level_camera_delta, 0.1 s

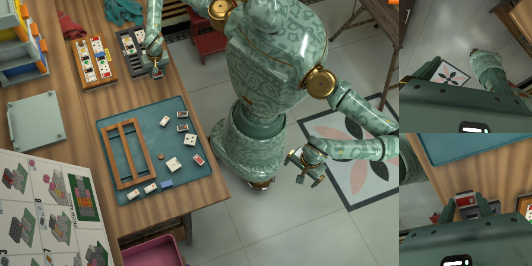R -178 1343 998, -1 100 0, -95 -1 -32, 48. L 373 1228 475, 0 100 0, -72 0 70, 110. Base. Camera 2214, 1 89 46, 100 -1 0

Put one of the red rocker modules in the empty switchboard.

R471500553501499500489 L500500500500500500500 B500500500
